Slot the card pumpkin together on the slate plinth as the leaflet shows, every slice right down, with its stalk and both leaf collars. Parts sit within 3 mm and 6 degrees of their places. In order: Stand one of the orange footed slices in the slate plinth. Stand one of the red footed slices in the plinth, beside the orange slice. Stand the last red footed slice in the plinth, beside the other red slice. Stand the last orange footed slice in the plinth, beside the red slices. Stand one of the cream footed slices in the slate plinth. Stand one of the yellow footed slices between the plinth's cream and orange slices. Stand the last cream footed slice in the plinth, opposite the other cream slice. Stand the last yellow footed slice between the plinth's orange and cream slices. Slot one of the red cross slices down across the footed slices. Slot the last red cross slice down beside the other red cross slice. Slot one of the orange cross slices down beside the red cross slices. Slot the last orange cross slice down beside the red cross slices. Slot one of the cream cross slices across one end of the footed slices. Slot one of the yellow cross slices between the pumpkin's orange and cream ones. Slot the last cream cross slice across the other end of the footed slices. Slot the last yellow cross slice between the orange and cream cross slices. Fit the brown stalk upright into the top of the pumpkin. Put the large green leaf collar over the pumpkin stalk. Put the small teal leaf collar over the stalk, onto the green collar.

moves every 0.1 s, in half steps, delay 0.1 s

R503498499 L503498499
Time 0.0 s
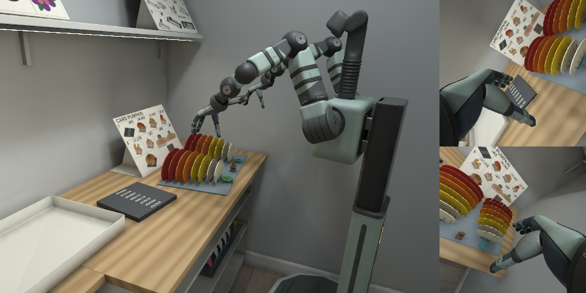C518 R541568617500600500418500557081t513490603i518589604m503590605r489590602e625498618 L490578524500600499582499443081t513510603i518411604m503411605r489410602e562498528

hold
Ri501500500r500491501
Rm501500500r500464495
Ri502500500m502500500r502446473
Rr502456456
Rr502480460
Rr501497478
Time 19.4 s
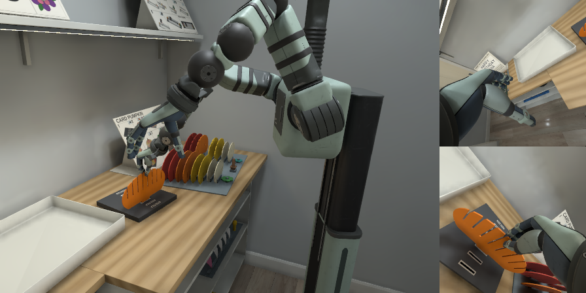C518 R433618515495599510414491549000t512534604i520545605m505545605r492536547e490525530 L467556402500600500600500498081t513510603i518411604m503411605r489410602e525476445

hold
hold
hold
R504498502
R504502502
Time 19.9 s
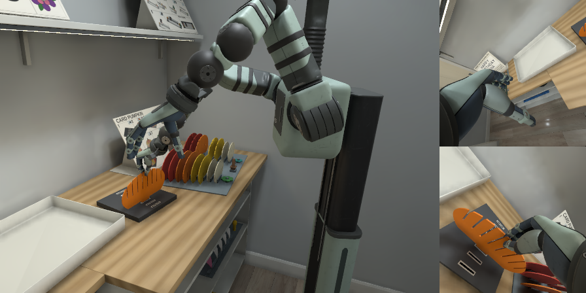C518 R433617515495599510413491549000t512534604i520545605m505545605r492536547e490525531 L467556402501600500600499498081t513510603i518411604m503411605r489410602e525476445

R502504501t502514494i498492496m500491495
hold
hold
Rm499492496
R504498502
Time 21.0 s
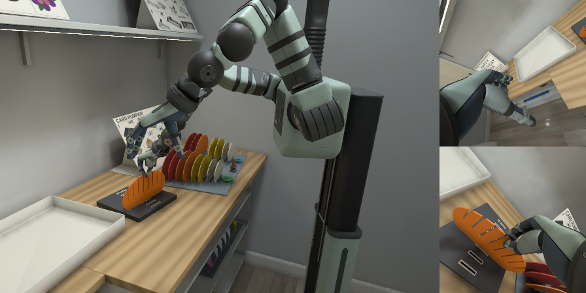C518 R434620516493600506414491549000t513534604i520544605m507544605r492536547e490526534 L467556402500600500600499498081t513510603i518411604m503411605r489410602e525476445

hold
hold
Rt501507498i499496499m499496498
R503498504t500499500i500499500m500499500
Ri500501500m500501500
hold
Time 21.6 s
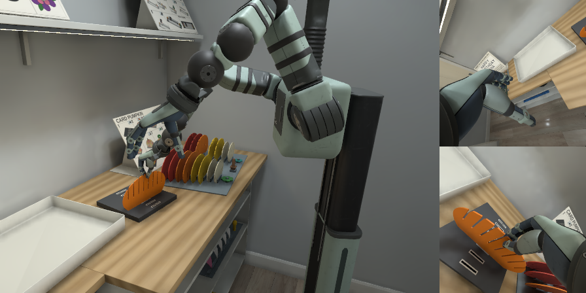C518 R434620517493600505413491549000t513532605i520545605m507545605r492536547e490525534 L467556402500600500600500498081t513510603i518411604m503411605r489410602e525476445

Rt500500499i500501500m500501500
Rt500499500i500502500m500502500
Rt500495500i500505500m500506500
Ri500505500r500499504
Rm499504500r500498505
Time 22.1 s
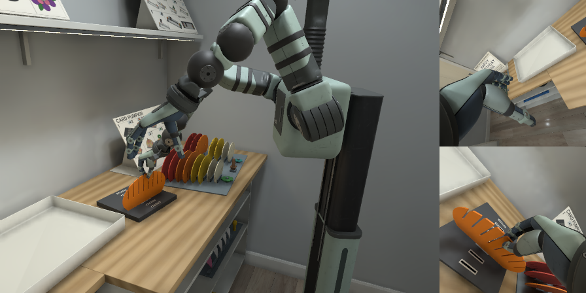C518 R434620517493600505413491549007t513529604i520549605m507549605r492536547e490525534 L467556402500600500600499498081t513510603i518411604m503411605r489410602e525476445

R502496501r500498506
R502482501r500499505
R504462502m499500500
R505446513500498500500
R508440529t499500500e513454542
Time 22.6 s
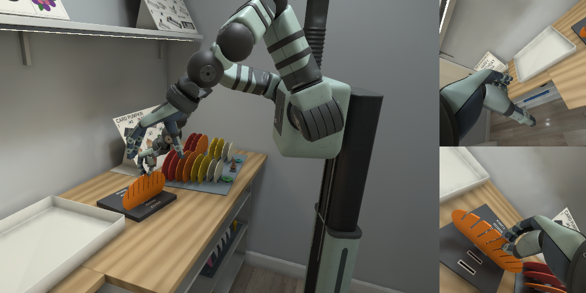C518 R434615517493600505413491549012t513527604i520551605m506552605r492534555e491520536 L467556402501600500600499498081t513510603i518411604m503411605r489410602e525476445

R514456561498494499500e514460572
R522480591498490499500e517470596
R526496609498490499500
R528500610498490499500
R526500609498492499500
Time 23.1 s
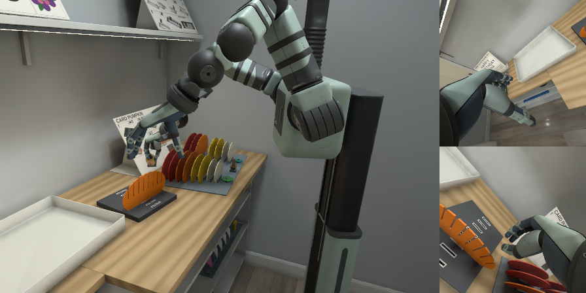C518 R438608534493600504410492544012t512527604i520551605m505552605r492534555e495513554 L467556402501600500600499498081t513510603i518411604m503411605r489410602e525476445

R527498607498492499500
R527498607499492497500
R527498607499492497500
R526498609498494499500e566510593
R526498609498494499500
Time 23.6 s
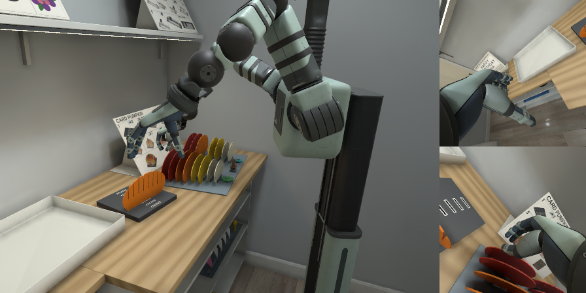C518 R445608565495600502407494536012t512527604i520551605m505552605r492534555e512510585 L467556402500600500600500498081t513510603i518411604m503411605r489410602e525476445

R526498609500494500500
R525498606500494500500
R526498605
R525496606500496500500
R527498607501496498500e562526542
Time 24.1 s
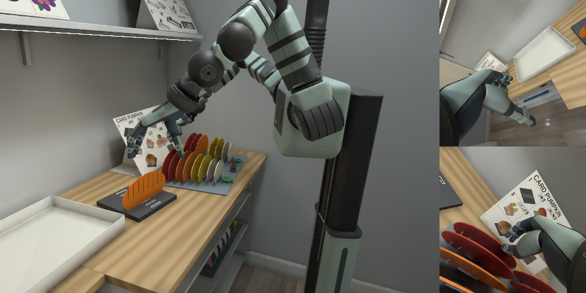C518 R451608594495600501405495532012t512527604i520551605m505552605r492534555e530515602 L467555402500600500600500498081t513510603i518411604m503411605r489410602e525476445

R527498607501496498500
R527498607500496500500
R525496606500496500500
R526496605500496500500
R526498605
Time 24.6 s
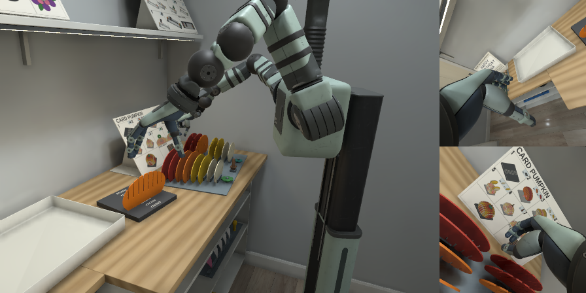C518 R458608623496600500404497528012t512527604i520551605m505552605r492534555e542521609 L467555403500600500600500498081t513510603i518411604m503411605r489410602e525475445

R528498605501498498500
R529500604501496498500
R525506597
R522518587500498500500
R516528557
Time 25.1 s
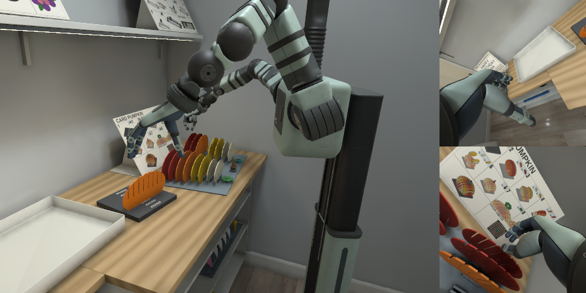C518 R464610650497600499403497526012t512527604i520551605m505552605r492534555e540529610 L467555402500600500600500498081t513510603i518411604m503411605r489410602e525475445

R510534525
R504524504
hold
R502498496
hold
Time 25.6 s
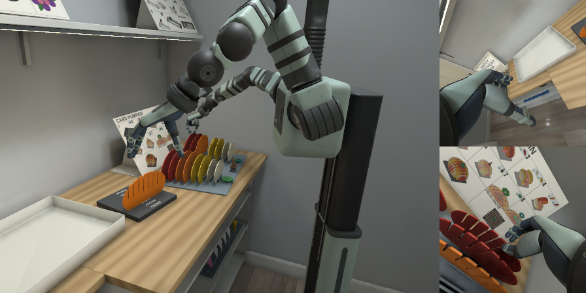C518 R465616656497600499403497525012t512527604i520551605m505552605r492534555e537533610 L467555402501600500600499498081t513510603i518411604m503411605r489410602e525475444

hold
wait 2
R502496496
R501494494
hold
hold
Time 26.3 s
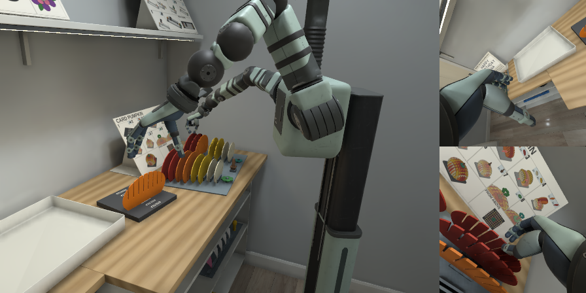C518 R465615656497600499403497525012t512527604i520551605m505552605r492534555e537533610 L467555402500600500600500498081t513510603i518411604m503411605r489410602e525475445

hold
R504510497
R504520497t500502500i500499500m500498500
R501524498502500501500t501503500
R501522498t501508498i499497499m500496498r500500499
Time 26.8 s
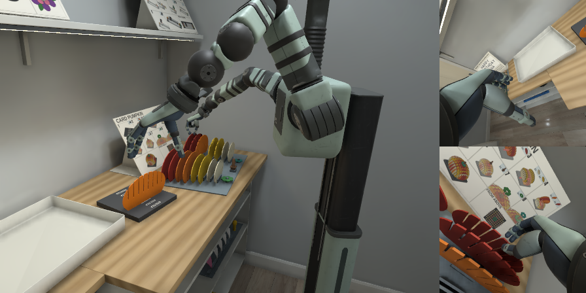C518 R465619656497600500403497525011t512528604i520551605m505551605r492534555e536536609 L467555402500600500600500498081t513510603i518411604m503411605r489410602e525475445

R504512497t500501500i499500500m500499500r500500501
R504502497i500499500
Rr500500501
Rt500500501i500500501m500499500
Rt500504500i500497500m500495500
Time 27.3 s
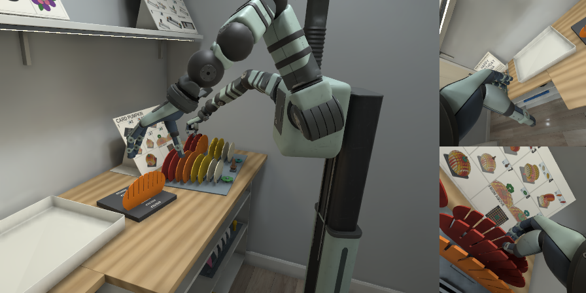C518 R465621656497600500403497525007t513530604i520550605m505549605r492534556e535537609 L467555402500600500600500498081t513510603i518411604m503411605r489410602e525475445

Rt500505500i500496500
Rt500506500i500494500m500495500
Rt500501500i500495500m500499500
Rt500502499i500498500m500498499
Rt501509497i499498499m500496498r500500499
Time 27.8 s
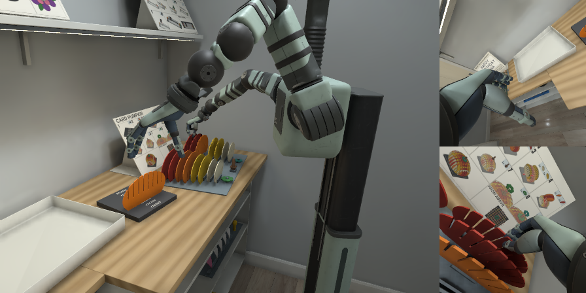C518 R465621656497600500403497525001t513532605i520545606m505546606r492534556e535537609 L467555402500600500600500498081t513510603i518411604m503411605r489410602e525475445

Rt501515494i498496497m499494496r500500497
Rt502518493i498494497m499492496
R504492497t502516493
R504472497t502515494i499493497r500500498
R504446497r500500498
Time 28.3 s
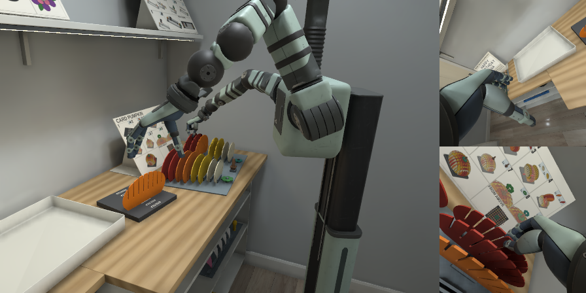C518 R465621656497600500403497525000t513535604i519546605m505545605r492534553e536537609 L467555402501600500600499498081t513510603i518411604m503411605r489410602e525475445

R504416496i499492497r500500498
R504394496e530444502
R502384496r500500498e526446497
R502386496
R502400496
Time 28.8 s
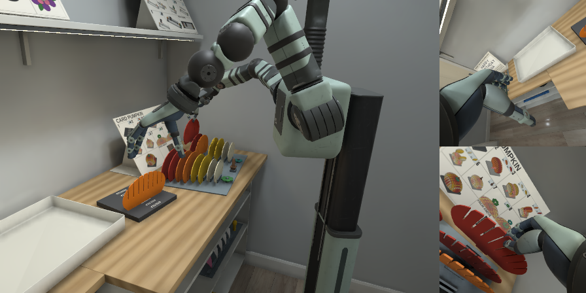C518 R465597656496600500403497525000t513535604i520545605m505545605r492534550e543525610 L467556402500600500600500498081t513510603i518411604m503411605r489410602e525476445

R503422499r500501498
R503456499
hold
hold
Rr500501499
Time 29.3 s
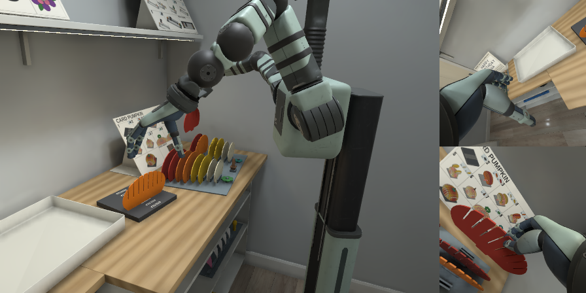C518 R465584656497600500403497525000t513535604i521545605m505545605r492535548e544517608 L467555402501600500600499498081t513510603i518411604m503411605r489410602e525476445

R499496493
R488496470502502501500
R474496445504506502500
R460496422504508502500
R452496407504510502500
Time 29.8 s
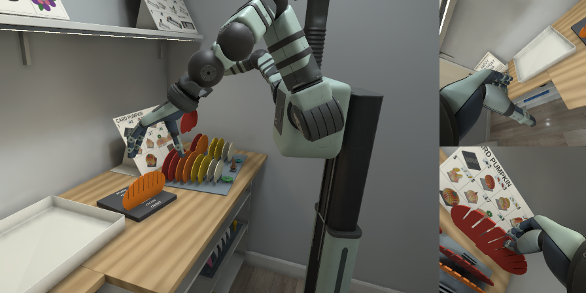C518 R461584649496600501404496528000t513535604i521545605m505545605r492536547e545515608 L467555402500600500600500498081t513510603i518411604m503411605r489410602e525476445

R448498398504510502500
R449498396504508502500e463480480
R451498395502508501500
R452496394501508503500
R455496393501506503500
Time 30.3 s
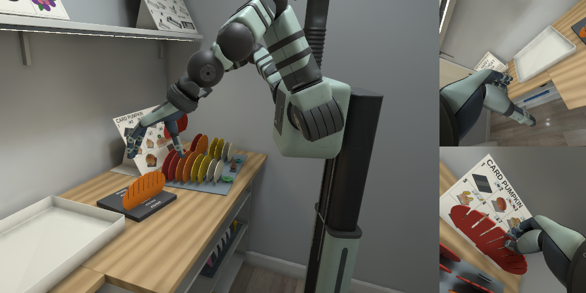C518 R447584623495600505407494536000t513535604i521545605m505545605r492536547e537508602 L467555402501600500600499498081t513510603i518411604m503411605r489410602e525476445

R459498390502506501500
R463498390502506501500
R466498389502506501500
R468496388502506501500
R473496388502504501500
